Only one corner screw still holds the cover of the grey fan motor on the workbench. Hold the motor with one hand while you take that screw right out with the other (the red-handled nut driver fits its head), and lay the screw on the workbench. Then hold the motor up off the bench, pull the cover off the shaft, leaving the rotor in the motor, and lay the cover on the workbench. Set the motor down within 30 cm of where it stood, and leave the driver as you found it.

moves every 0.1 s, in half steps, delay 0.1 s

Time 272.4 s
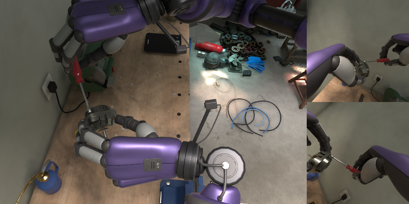C555 R448624371437578498431443455016t527558717i541599719m510600719r482575598l461574588e591637468 L470646333446546570584523549070t525468717i542370720m510374719r482425598l461427589e529664189

R510508508483492529500e559544513 L505478495522516451500e506510482
R508506506485492531500e553534511 L502478493525516452500e506508484
R508506506485492531500e544538503 L502480493524514450500e505508488
R510510506487492528500e532554489 L502482491522514451500e506510492
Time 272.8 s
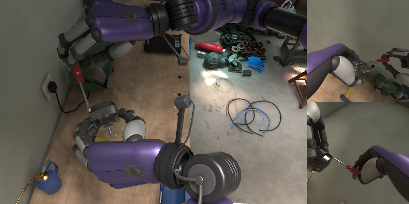C555 R449624371422560486449424458016t526558717i541599719m510600719r482575598l461574588e609645473 L473642333475549584590479539070t525468717i542370720m510374719r482425598l461427589e530666187

R507510504487490528500e522572475 L498482492521514453500e505510497
R505510503486492526500e514590459 L496484493521514455500e499498488
R505512503486492526500e508606444 L494488493523514455500e486472462
R505510503485492529500e503620425 L491488490523514453500e476450440
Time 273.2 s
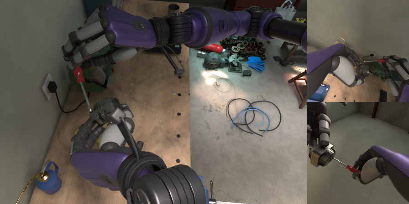C555 R450625371412540475470412463016t526558717i541599719m510600719r482575598l461574588e619658471 L474638333502539592578442523070t524468717i542370720m510374719r482425598l461427589e531667186

R504512501485494529500 L488486487524514450500e476448442
R502512501485494529500i495475489m500481491 L488486487524516448500e484466465
R501512502483494529500 L487490489524516448500e489478482
R499512502483492529500 L485494490524516448500e497494505
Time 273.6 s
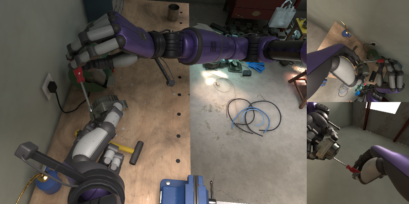C555 R450625372407514465497404472015t527558717i541599719m512600719r482575598l461574588e624688451 L473634331526513596545411500070t524468717i542369720m510374719r482425598l461427589e526658174

R499512502483492531500 L483494490524516450500t508451487i497528493
R499508502485492531500e453566399 L483498492524516450500
R496512501485492529500e446554405 L486504495524514448500
R494510502485492529500 L487504497525514448500
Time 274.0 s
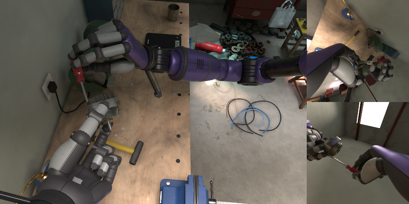C555 R450626372409490459519404481015t527558717i541599719m512600719r482575598l461574588e622700436 L471632329537487592510402482070t526468717i542369720m510374719r482425598l461427589e527660178

R494506502485492529500 L486504495525514448500
R494506500484490527500 L489508497524514448500
R494506500486490526500 L491508498525512452500
R496504499489492521500 L496508501520510459500
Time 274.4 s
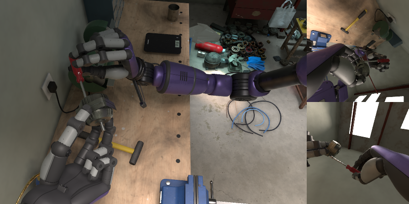C555 R450627373419463456544410495015t527558717i541599719m512600719r482575598l461574588e609707417 L466630327535453581464413465070t527468718i542369720m510374719r482425598l461427589e530666192

R497500497491494515500 L498506501515508471500
L502500499509504485500t504451487
hold
R502496499499500498500 L507496502499498502500
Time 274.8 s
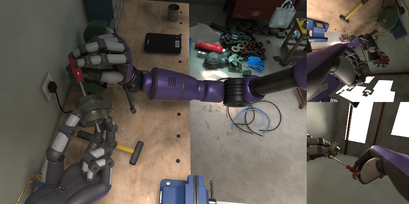C555 R449626373423455455551414500015t527558717i541599719m512600719r482575598l461574588e603707412 L465631326531442576450423461070t527468718i542369719m510374719r482425598l461427589e532668198

hold
R502498499499500498500
hold
hold
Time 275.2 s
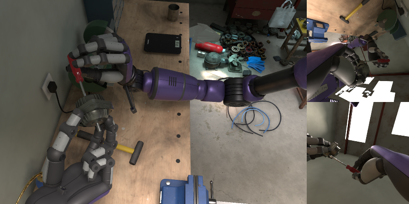C555 R449627373423455455550413500015t527558717i541599719m512600719r482575598l461574588e603707412 L465631326531443577451422462070t526468718i542369719m510374719r482425598l461427589e532668197

hold
R504498499
hold
hold
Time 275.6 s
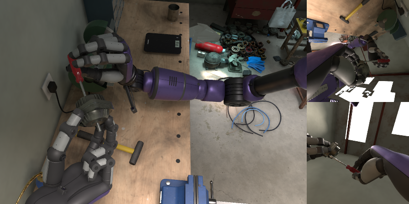C555 R449627373423456455550413500015t527558717i541599719m512600719r482575598l461574588e604707412 L465631327531443577451422462070t526468718i542369719m510374719r482425598l461427589e532668197

L506494500
hold
L504496501
hold
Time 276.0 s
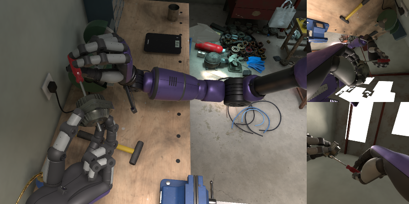C555 R449627373423455455550413500015t527558717i541599719m512600719r482575598l461574588e604707412 L466631327531444577451422462070t526468718i542369719m510374719r482425598l461427589e532668197

R502496501 Lt503451487
R501496504
hold
R501496504
